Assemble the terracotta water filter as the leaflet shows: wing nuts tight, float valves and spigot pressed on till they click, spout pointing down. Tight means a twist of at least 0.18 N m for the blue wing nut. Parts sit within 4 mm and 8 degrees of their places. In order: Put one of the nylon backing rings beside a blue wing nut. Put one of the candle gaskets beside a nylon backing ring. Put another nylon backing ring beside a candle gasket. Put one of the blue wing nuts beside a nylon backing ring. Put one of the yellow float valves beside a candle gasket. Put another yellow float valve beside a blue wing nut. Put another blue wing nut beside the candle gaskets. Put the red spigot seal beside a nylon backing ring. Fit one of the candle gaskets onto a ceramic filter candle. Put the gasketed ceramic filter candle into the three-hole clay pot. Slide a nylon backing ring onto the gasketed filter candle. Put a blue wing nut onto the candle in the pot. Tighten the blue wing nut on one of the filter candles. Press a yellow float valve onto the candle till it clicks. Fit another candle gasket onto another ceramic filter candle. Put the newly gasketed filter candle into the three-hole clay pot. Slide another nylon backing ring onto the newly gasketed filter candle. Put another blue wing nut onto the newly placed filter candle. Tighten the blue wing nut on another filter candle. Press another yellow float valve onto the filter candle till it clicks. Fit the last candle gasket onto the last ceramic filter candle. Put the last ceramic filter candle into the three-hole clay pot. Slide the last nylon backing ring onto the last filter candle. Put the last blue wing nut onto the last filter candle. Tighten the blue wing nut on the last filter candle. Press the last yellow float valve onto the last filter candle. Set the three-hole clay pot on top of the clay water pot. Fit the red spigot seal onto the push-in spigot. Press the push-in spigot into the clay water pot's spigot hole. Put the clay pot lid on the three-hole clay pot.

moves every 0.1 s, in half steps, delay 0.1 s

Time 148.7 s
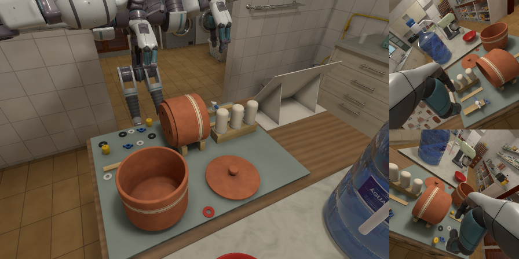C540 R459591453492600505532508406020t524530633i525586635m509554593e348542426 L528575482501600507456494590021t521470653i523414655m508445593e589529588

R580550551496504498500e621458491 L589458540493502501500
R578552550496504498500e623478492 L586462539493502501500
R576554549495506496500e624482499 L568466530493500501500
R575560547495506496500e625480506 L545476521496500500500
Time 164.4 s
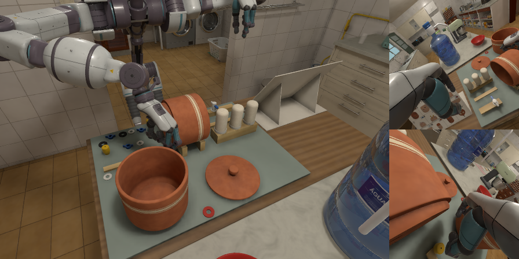C540 R474634390486599492580507440028t524524633i524592635m509554593e346554425 L550564492500600500457500590021t521470653i523414655m508445593e589545614

R593492440497508501500e603500483
R589506438496518498500e606508486
R586512435495530497500e611512491
R573520435495536497500e602518495
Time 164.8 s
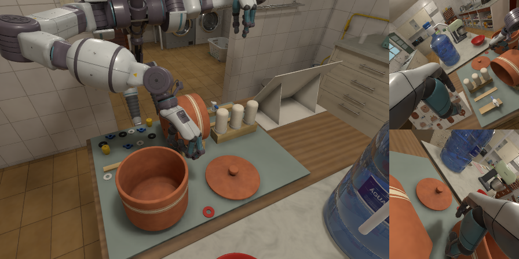C540 R493633377484598492575507434028t524524633i524592635m509554593e368553421 L550564492500600500457500590021t521470653i523414655m508445593e589545614

R559520437495540496500e591520499
R544520441496542494500e576520503
R536522444496542494500e570522507
R528520445496540494500e567520508
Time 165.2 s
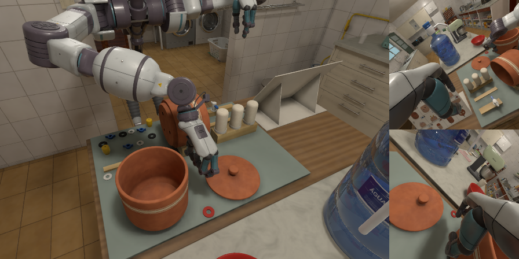C540 R505637365485599496553505416028t524524633i524592635m509554593e388557421 L550564492500600500457500590021t521470653i523414655m508445593e589545614

R525520443497540492500e565522509
R519522445497542492500e561522511
R517520446496542489500
R511518450496540489500
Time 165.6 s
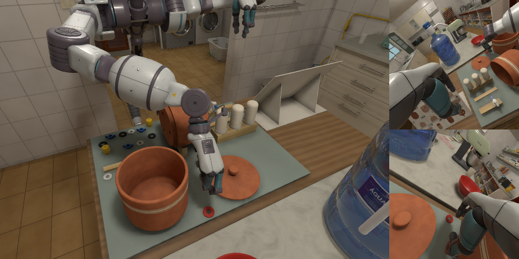C540 R510641354490599499527502404028t524524633i524592635m509554593e401562423 L550564492500600500457500590021t521470653i523414655m508445593e589545614

R503522451496540489500
R501524452498538490500
R500532458498532490500
R499538469497524492500
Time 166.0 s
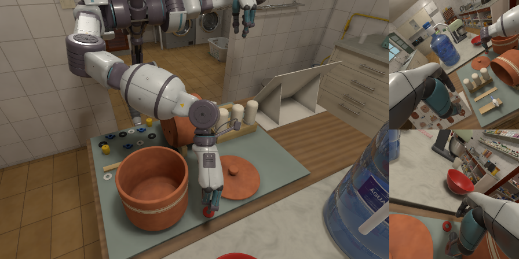C540 R512645344497600501501501400028t524524633i524592635m509554593e412567426 L550564492500600500457500590021t521470653i523414655m508445593e589545614

R499542484
R496534494498506499500
hold
hold
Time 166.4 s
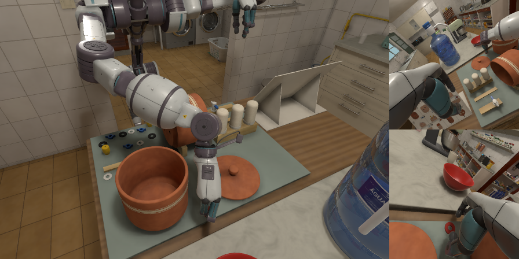C540 R513652341500600500492500400028t524524633i524592635m509554593e417573428 L550564492500600500457500590021t521470653i523414655m508445593e589545614

R500500500
hold
hold
R498504499
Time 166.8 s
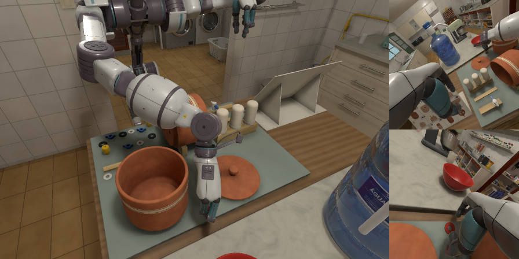C540 R513652341500600500492500400028t524524633i524592635m509554593e418573428 L550564492500600500457500590021t521470653i523414655m508445593e589545614

R498508499
R498510499
R499510497e502498501
R499510497
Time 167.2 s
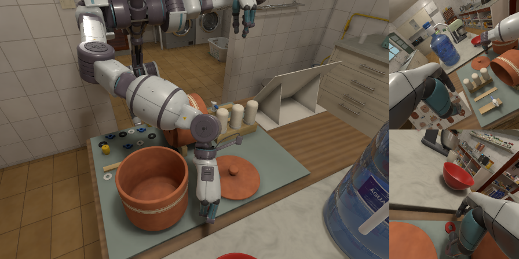C540 R512654341500600500492500400028t524524633i524592635m509554593e418574428 L550564492500600500457500590021t521470653i523414655m508445593e589545614

R499508497
R499508497
R497510496
R499512497
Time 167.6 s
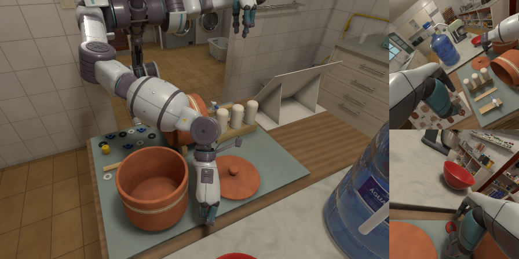C540 R512655341500600500492500400028t524524633i524592635m509554593e418574428 L550564492500600500457500590021t521470653i523414655m508445593e589545614

R499510497
R499508497
R498510499
R500510500
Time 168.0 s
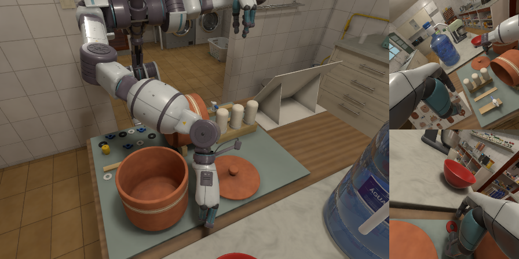C540 R512658340500600500492500400028t524524633i524592635m509554593e419576429 L550564492500600500457500590021t521470653i523414655m508445593e589545614

R502510501
R500508500
R499510502
R500510500
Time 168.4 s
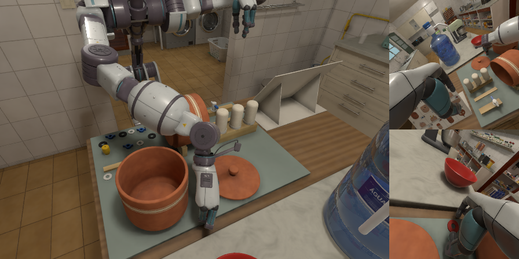C540 R512659340500600500492500400028t524524633i524592635m509554593e419577429 L550564492500600500457500590021t521470653i523414655m508445593e589545614

R500508500
R500506500
R500504500
R500506500
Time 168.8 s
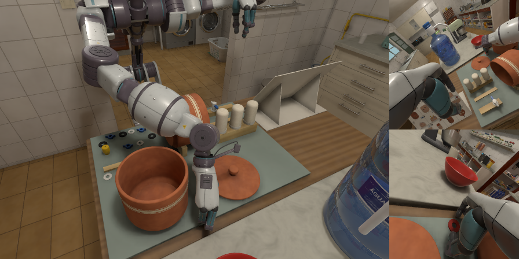C540 R512661340500600500492500400028t524524633i524592635m509554593e419578429 L550564492500600500457500590021t521470653i523414655m508445593e589545614

R500500500
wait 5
Rt500501500i500498500
Rt500504500i501495500
hold
Rt500505500i501495500
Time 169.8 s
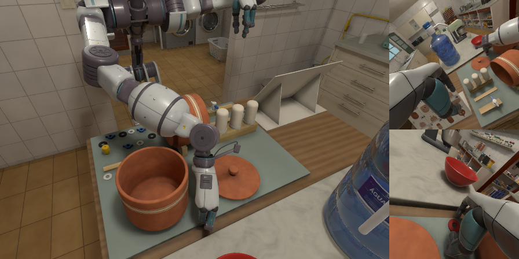C540 R512661340500600500492500400027t524525633i525590635m509554593e419578429 L550564492500600500457500590021t521470653i523414655m508445593e589545614

Ri500495500
Rt500503500i500495500
Rt500502500i500495500
Rt500502500i501495500
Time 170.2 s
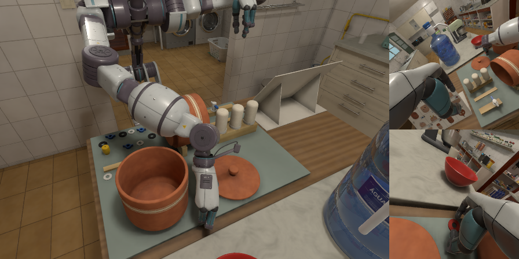C540 R512661340500600500492500400018t524530633i525584635m509554593e420578429 L550564492500600500457500590021t521470653i523414655m508445593e589545614

Rt500499500i500499500
Rt500501499i500498499m500500498
Rt500502499m500499496
Rt500504499i500497499
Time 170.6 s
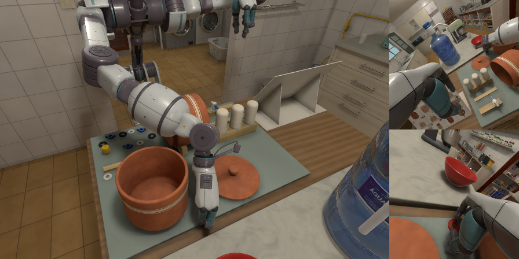C540 R512661340500600500492500400018t524530633i526582635m509554593e419578429 L550564492500600500457500590021t521470653i523414655m508445593e589545614

R500502500m500500496
Rm500500496
Rm500500496
R500502500m500500496
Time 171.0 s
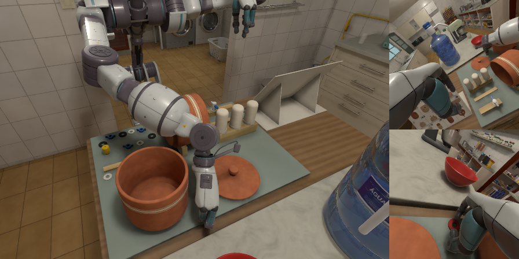C540 R512661340500600500492500400016t524531634i526583635m509554587e419578429 L550564492500600500457500590021t521470653i523414655m508445593e589545614

R500492500
R500480500m500501497
R500456500500498500500t500501499
R501440507499496502500m500501498
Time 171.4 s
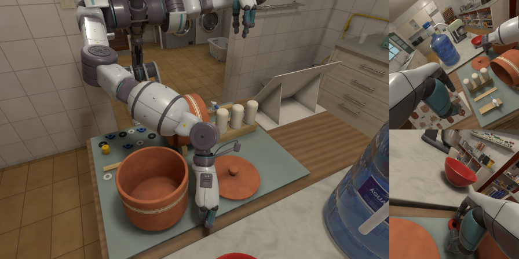C540 R512659340500600500492500400016t524532633i526583635m509554583e419577429 L550564492500600500457500590021t521470653i523414655m508445593e589545614

R502442523496484505500m500501500
R505458545495472511500e457460484
R500472555494464513500e449460482
R498474556494462513500t500502499i501496499
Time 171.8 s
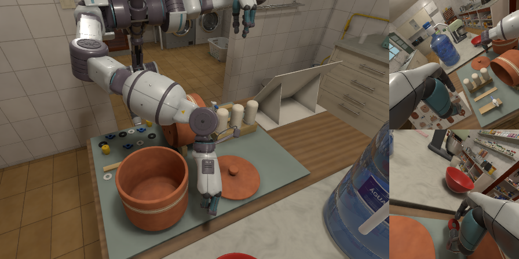C540 R512649345496600497503497400017t524532633i526583635m509555582e412570426 L550564492500600500457500590021t521470653i523414655m508445593e589545614

R489478557493460510500m500500499
R481478558494460508500
R475474557497460505500e423468485
R470470554499460506500e418466490
